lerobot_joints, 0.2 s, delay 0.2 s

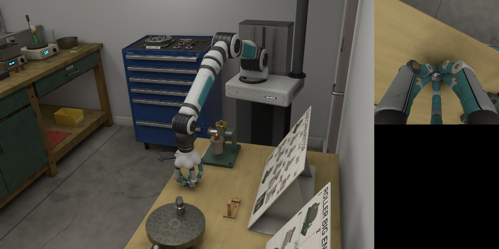R joints -1 58 65 0 57 -160, 742 19 15, 0 0 -100, -95 32 0, 20, tips 0 -18 146, 17 -5 145, 11 14 146, -11 15 146, -17 -5 146. Torso joints 675. Base. Camera 1642 635 831, -74 -49 -46, -53 85 -7
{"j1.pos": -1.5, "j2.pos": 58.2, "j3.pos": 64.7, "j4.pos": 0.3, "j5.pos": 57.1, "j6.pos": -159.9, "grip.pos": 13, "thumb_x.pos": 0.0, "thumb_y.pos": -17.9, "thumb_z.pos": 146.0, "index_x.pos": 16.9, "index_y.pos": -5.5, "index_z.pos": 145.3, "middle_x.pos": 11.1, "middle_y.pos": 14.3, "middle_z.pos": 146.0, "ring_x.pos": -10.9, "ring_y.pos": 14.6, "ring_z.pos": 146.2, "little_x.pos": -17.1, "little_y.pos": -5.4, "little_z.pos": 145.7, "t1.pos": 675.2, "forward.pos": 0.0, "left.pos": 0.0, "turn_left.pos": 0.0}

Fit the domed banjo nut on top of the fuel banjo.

{"j1.pos": -1.9, "j2.pos": 49.0, "j3.pos": 73.1, "j4.pos": 0.2, "j5.pos": 58.0, "j6.pos": -161.6, "grip.pos": 3, "thumb_x.pos": 0.0, "thumb_y.pos": -10.0, "thumb_z.pos": 141.9, "index_x.pos": 8.0, "index_y.pos": -2.7, "index_z.pos": 140.3, "middle_x.pos": 3.9, "middle_y.pos": 5.2, "middle_z.pos": 139.9, "ring_x.pos": -3.9, "ring_y.pos": 5.4, "ring_z.pos": 140.0, "little_x.pos": -7.6, "little_y.pos": -2.7, "little_z.pos": 140.6, "t1.pos": 675.4, "forward.pos": 0.0, "left.pos": -0.2, "turn_left.pos": 0.0}
